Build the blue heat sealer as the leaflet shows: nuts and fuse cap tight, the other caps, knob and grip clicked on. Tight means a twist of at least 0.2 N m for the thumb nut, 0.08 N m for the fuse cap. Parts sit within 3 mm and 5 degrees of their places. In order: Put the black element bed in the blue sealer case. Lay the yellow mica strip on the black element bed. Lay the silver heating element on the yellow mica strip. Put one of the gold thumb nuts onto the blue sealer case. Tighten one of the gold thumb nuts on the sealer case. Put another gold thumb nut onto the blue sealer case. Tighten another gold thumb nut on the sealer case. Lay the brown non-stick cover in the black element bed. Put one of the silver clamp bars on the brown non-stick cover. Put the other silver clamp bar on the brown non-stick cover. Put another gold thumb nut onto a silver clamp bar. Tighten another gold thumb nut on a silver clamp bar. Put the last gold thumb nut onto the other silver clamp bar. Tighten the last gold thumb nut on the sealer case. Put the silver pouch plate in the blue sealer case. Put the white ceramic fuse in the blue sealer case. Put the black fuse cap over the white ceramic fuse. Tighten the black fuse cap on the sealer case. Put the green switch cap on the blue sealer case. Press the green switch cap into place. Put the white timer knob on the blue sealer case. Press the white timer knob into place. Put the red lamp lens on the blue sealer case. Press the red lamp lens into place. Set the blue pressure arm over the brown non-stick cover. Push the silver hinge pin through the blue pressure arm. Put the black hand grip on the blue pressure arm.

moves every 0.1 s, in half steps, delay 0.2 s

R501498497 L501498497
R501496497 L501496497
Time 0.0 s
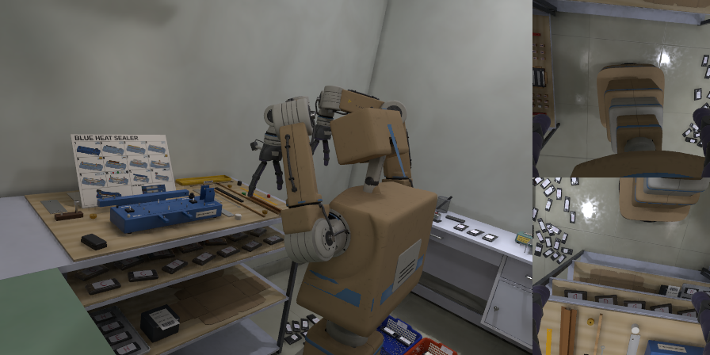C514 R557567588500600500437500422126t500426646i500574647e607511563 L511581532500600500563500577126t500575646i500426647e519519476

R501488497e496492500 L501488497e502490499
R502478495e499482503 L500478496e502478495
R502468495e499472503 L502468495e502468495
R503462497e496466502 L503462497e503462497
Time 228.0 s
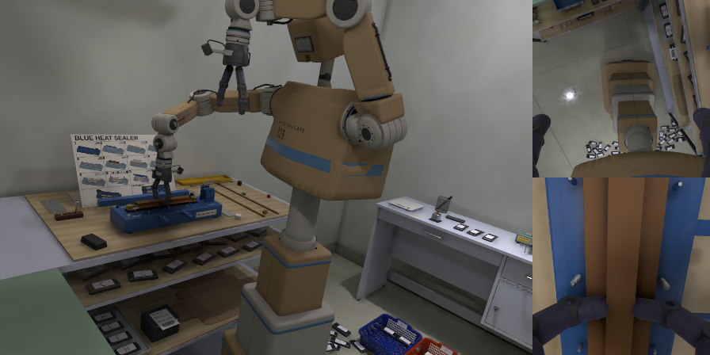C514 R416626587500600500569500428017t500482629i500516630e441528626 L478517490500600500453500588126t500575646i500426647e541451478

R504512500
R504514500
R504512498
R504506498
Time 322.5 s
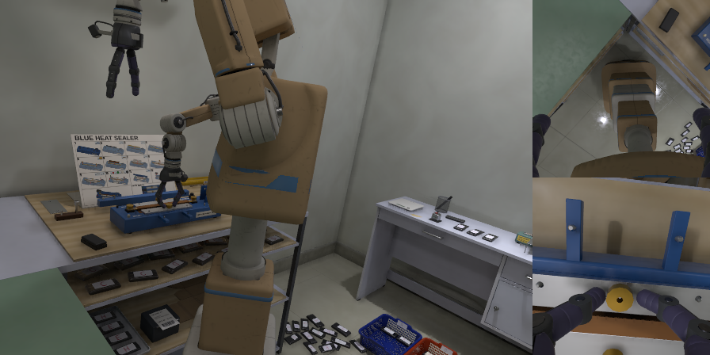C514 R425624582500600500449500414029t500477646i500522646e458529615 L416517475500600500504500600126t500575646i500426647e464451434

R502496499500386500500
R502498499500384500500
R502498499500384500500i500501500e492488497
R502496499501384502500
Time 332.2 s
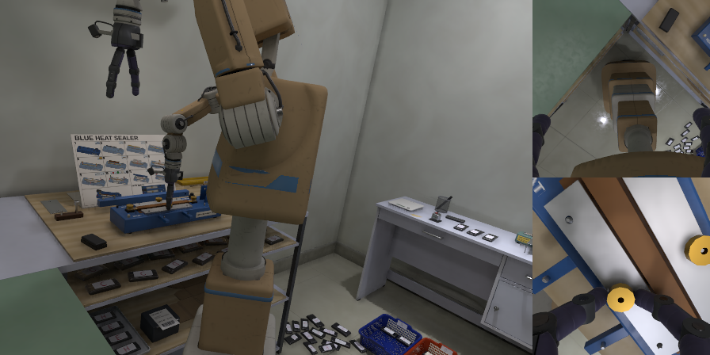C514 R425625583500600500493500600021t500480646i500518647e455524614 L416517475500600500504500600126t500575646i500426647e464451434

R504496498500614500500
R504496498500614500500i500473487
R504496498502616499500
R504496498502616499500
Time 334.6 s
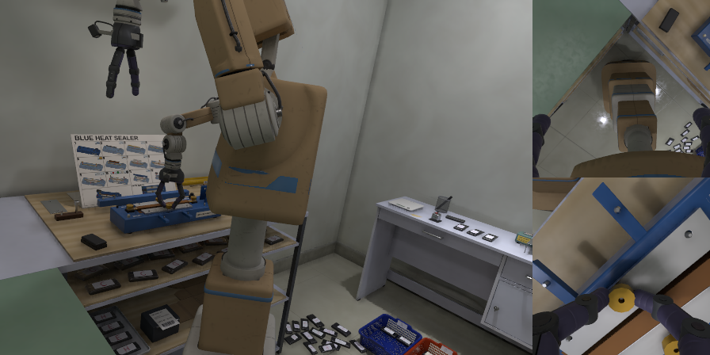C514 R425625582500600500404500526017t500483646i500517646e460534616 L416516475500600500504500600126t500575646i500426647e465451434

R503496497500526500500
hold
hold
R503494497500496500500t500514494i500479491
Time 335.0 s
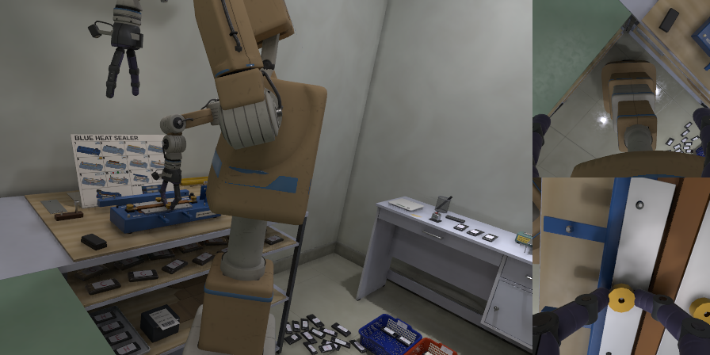C514 R425625582500600500422500562017t500483646i500517646e460535616 L416517475500600500504500600126t500575646i500426647e465451434

R503494497500486500500t500505498i500492497
R503492497500448500500t500499500i500501500
R503492497500408500500t500497500i500503500e494484501
R503494497500386500500t500495500i500504500
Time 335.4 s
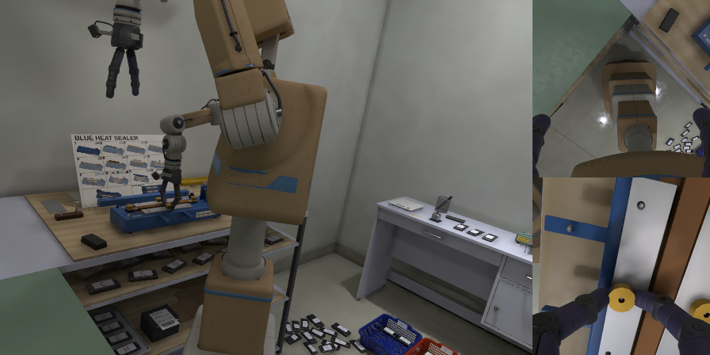C514 R425625582500600500417500556019t500482646i500518646e460535616 L416517475500600500504500600126t500575646i500426647e465451434

R501496497500384500500
R504496498500382500500
R502496499500384500500i500501500
R502496499500386500500t500499500i500501500
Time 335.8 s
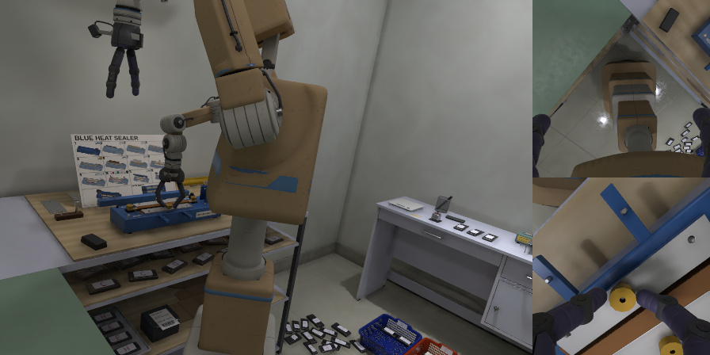C514 R425624582500600500403500477028t500478646i500522647e459532616 L416517475500600500504500600126t500575646i500426647e464451434

R501496497500386500500
R503496497500382500500t500499500e493486499
R504498498500382500500
R502496499500386500500
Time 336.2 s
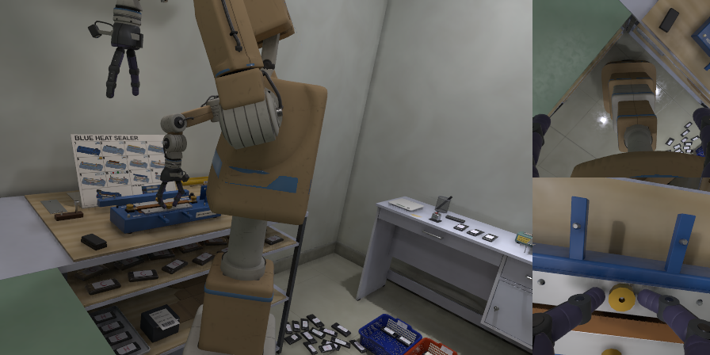C514 R426624582500600500453500412030t500477646i500523647e459531616 L416517475500600500504500600126t500575646i500426647e464451434

R502496499500386500500
R504496498500384500500
R504498498500382500500
R501498497500382500500
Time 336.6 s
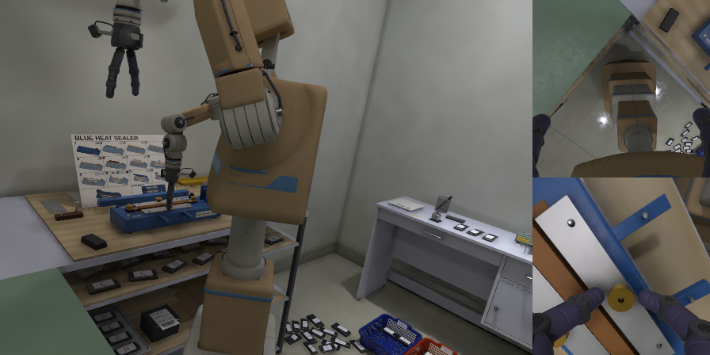C514 R426624582500600500535500406030t500476646i500523647e458529616 L416517475500600500504500600126t500575646i500426647e464451434

R501496497501382502500e492488497
R502496499501382502500
R502496499500386500500
R501496497500386500500
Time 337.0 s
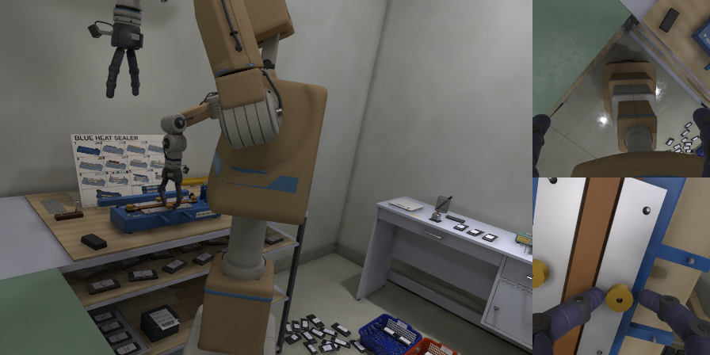C514 R426624582500600500594500467030t500476646i500523647e457527616 L416517475500600500504500600126t500575646i500426647e464451434

R501496497500384500500
R502498499500384500500
R502496499500384500500e492484497
R501496497500384500500
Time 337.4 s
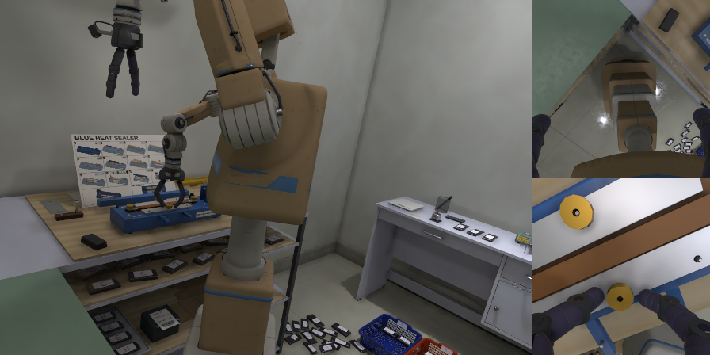C514 R425624582500600500587500549030t500476646i500523647e456526615 L416517475500600500504500600126t500575646i500426647e464451434

R501496497500382500500
R503498497500382500500
R503496497500390500500
R503496497500430500500
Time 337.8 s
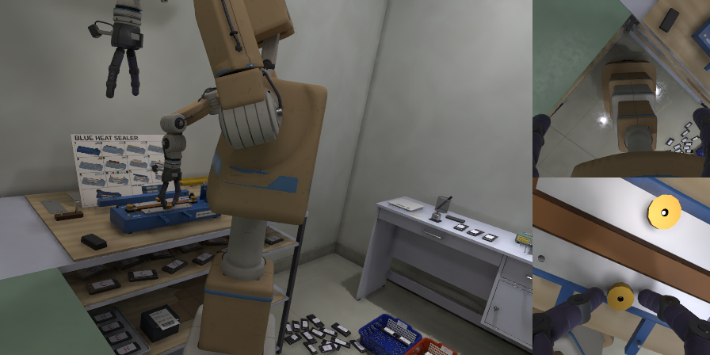C514 R425624583501600500521500598030t500476646i500523647e455523614 L416517475500600500504500600126t500575646i500426647e464451434

hold
hold
hold
R502498499t500504500i500495500
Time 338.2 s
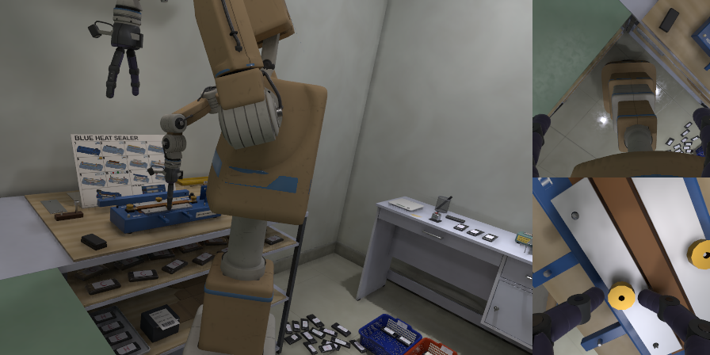C514 R425624582501600500479500598030t500476646i500523647e455523614 L416517475500600500504500600126t500575646i500426647e464451434

R502500499
R502500499500504500500t500504500i500495500
R501500497500506500500t500504500i500495500
R501498497501508502500t500499500i500495500
R501498497501518502500t500506498i500490496
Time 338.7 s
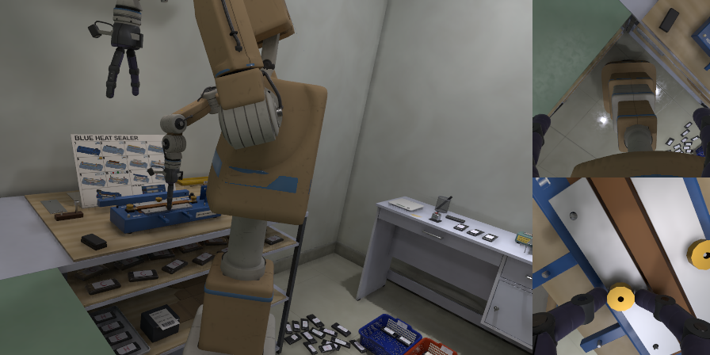C514 R425625583501600500481500598022t500480646i500519647e455523614 L416517475500600500504500600126t500575646i500426647e464451434

R502498499500556500500t500513495i500480491
R504498498500592500500t500520492i500472486
R504496498500612500500e503506501
R502496499501614502500t500519492
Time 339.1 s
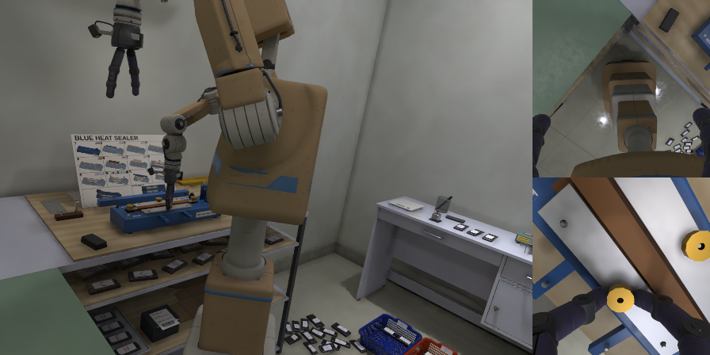C514 R425625583501600500510500599019t500481646i500516646e455525615 L416517475500600500504500600126t500575646i500426647e464451434

R502496499501616502500
R502496499500616500500
R502498499500614500500
R502496499500616500500
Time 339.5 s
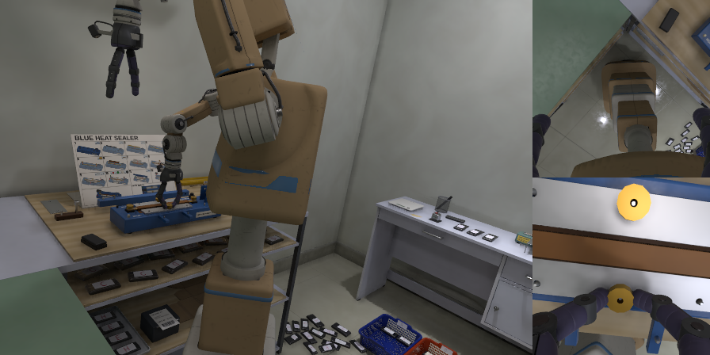C514 R425625583500600500581500559018t500482646i500516646e457526615 L416517475500600500504500600126t500575646i500426647e464451434

R504496498502616499500e499506498
R504498498502616499500
R504496498500614500500
R504496498500616500500
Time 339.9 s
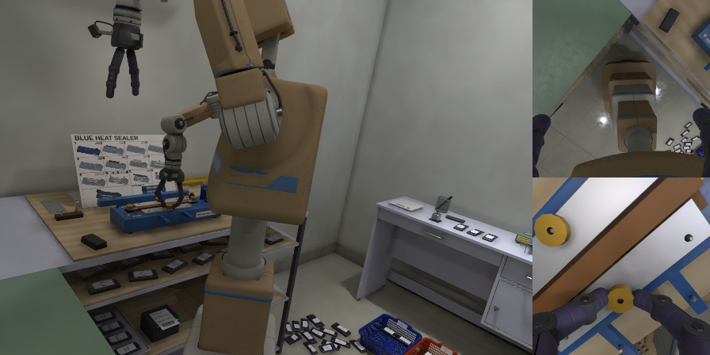C514 R425625582500600500598500479018t500482645i500516646e457528615 L416517475500600500504500600126t500575646i500426647e464451434

R504496498500614500500e499504498
R504496498502614499500
R504496498502614499500
R504496498500616500500
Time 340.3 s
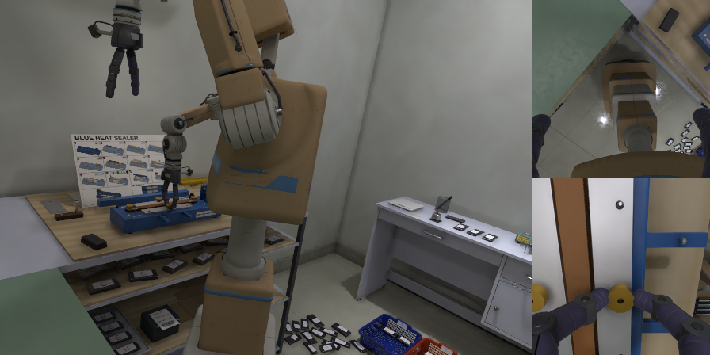C514 R425625582500600500549500413018t500482645i500516646e458530616 L416517475500600500504500600126t500575646i500426647e464451434

R504496498500616500500
R504496498500614500500
R504498498500614500500e499504498
R504498498500616500500
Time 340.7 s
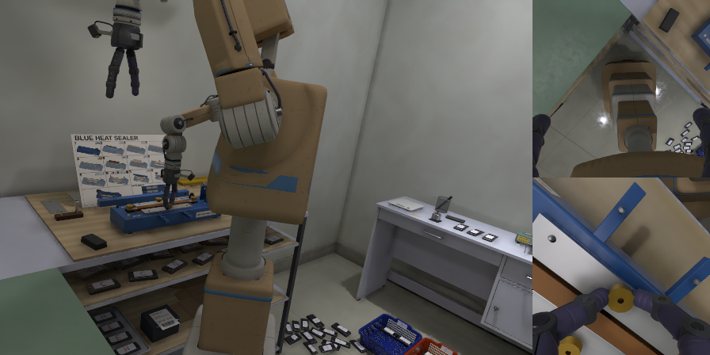C514 R425625582500600500467500406018t500482645i500516646e459532616 L416517475500600500504500600126t500575646i500426647e464451434

R504496498500618500500
R504498498500616500500
R504498498500614500500
R503498497500614500500
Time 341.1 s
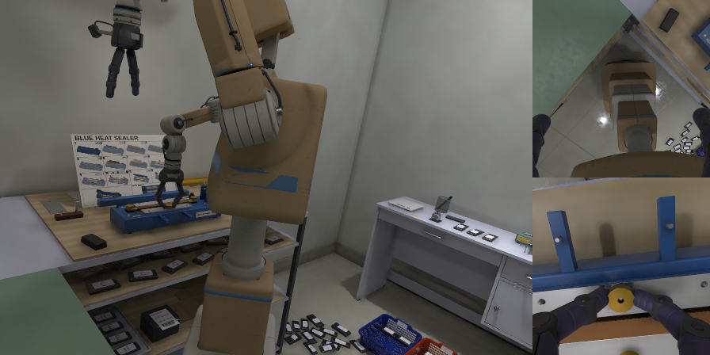C514 R425625582500600500407500463018t500482645i500516646e460533616 L416517475500600500504500600126t500575646i500426647e464451433

R504498498500618500500e497504497
R504498498500606500500
R504496498500568500500
hold
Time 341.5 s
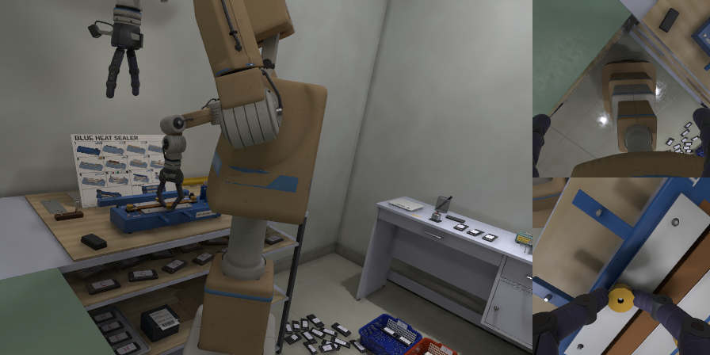C514 R425625583500600500410500544017t500482645i500516646e460534616 L416517475500600500504500600126t500575646i500426647e465451434

hold
hold
R503496497500498500500t500510497i500486495
R503494497500488500500t500499500i500499500
R503494497500448500500t500498500i500502500
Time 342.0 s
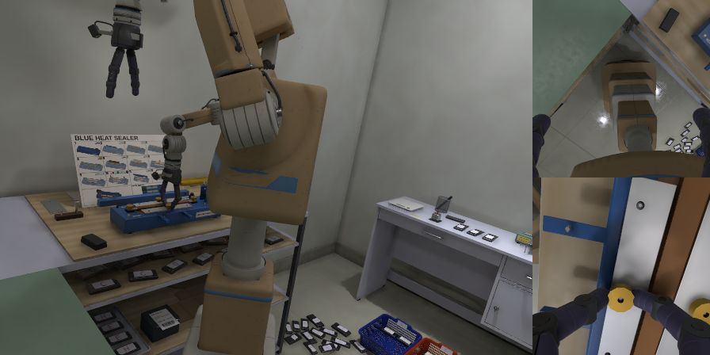C514 R425625583500600500421500561018t500482645i500516646e460535616 L416517475500600500504500600126t500575646i500426647e465451434

R503494497500408500500t500496500i500504500
R500494496500390500500t500496500e488480497
R501494497500384500500t500498500
R503496497500382500500
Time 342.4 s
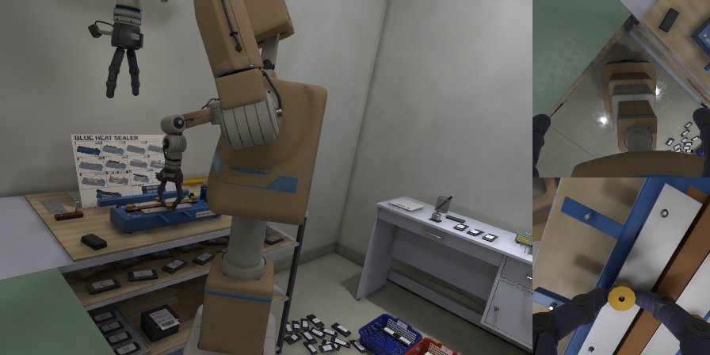C514 R425625582500600500402500520025t500479646i500520647e459533616 L416517475500600500504500600126t500575646i500426647e464451434

R504498498500384500500t500499500i500502500
R502496499500384500500e492490497
R502496499500382500500i500502500
R503496497500382500500
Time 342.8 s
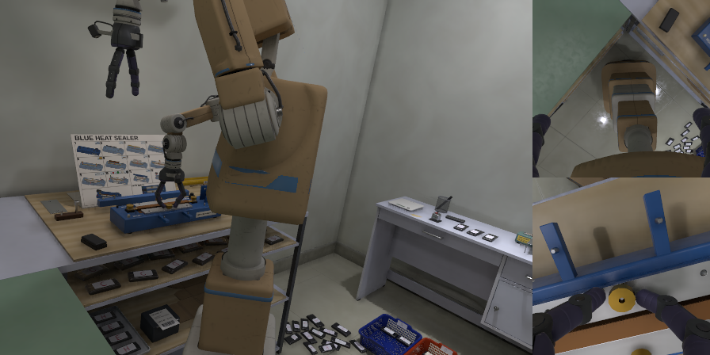C514 R425624582500600500420500439028t500477646i500522647e459530616 L416517475500600500504500600126t500575646i500426647e464451434

R503496497500384500500
R504496498500386500500
R502496499500384500500e492488497
R502496499501382502500
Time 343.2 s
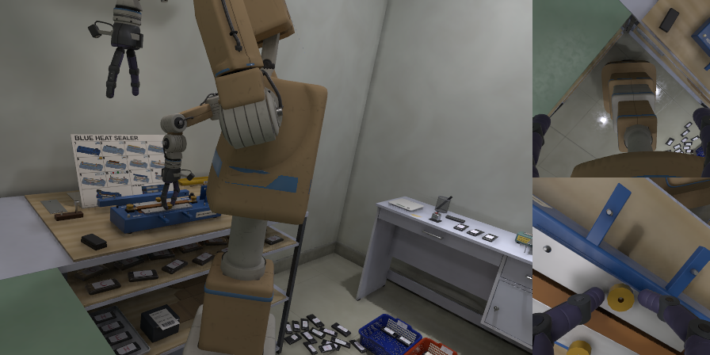C514 R425624582500600500494500400030t500477646i500523647e458529616 L416517475500600500504500600126t500575646i500426647e464451434

R502498499501384502500
R502498499500386500500
R502496499500386500500
R502496499500386500500t500499500
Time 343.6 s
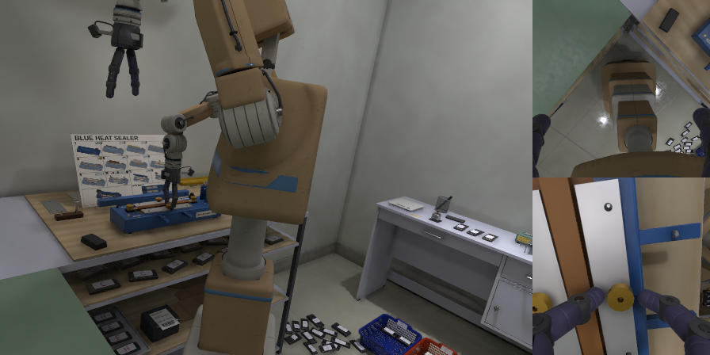C514 R426624583500600500572500431030t500477646i500523647e457527616 L416517475500600500504500600126t500575646i500426647e464451434

R502496499500382500500
R501496497500384500500
R501496497501382502500
R501498497501386502500e491490495
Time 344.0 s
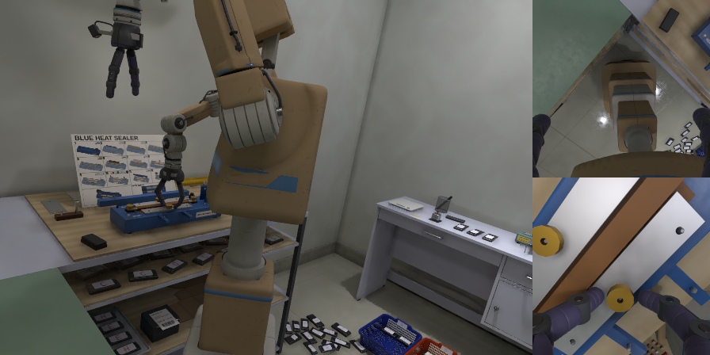C514 R425624583501600500600499509031t500476646i500523647e456526615 L416517475500600500504500600126t500575646i500426647e464451434

R501496497500386500500
R504496498500384500500
R503496497500382500500
R501498497500384500500
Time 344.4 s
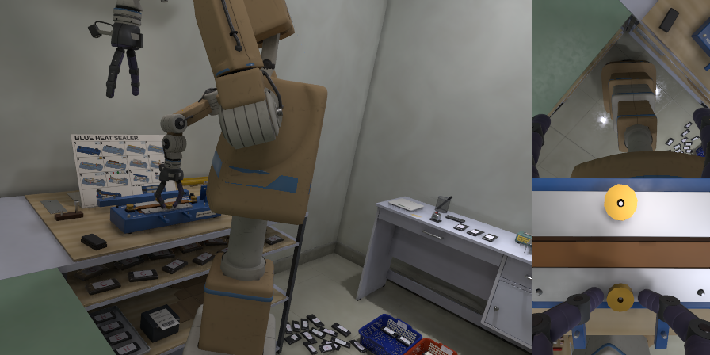C514 R425624583500600500559500581031t500476646i500523647e455524615 L416517475500600500504500600126t500575646i500426647e464451434

R501496497500390500500e491486495
R504496498500432500500
R501496497500474500500
hold
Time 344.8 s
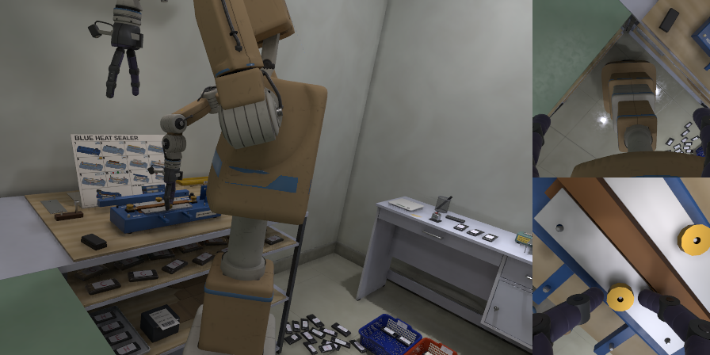C514 R425624583500600500484500599031t500476646i500523647e454522614 L416517475500600500504500600126t500575646i500426647e464451434

hold
R504498498500502500500t500504500i500495500
hold
R504500498500504500500t500504500i500495500
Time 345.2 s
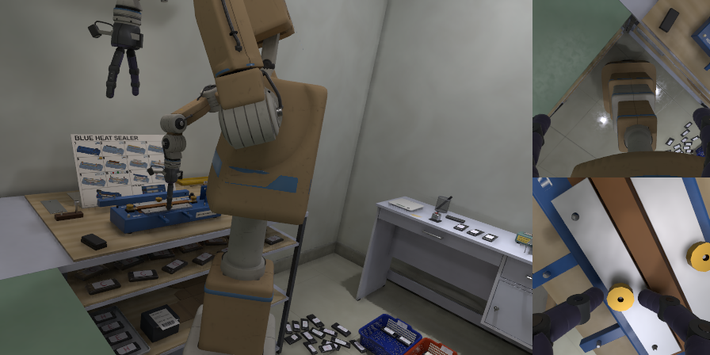C514 R425624583500600500479500598030t500476646i500523647e454522614 L416517475500600500504500600126t500575646i500426647e464451434

R503500497500506500500t500504500i500495500
R503498497501508502500t500504500i500495500
R504498498501518502500t500499500i500499500
R504498498500554500500t500509497i500485494
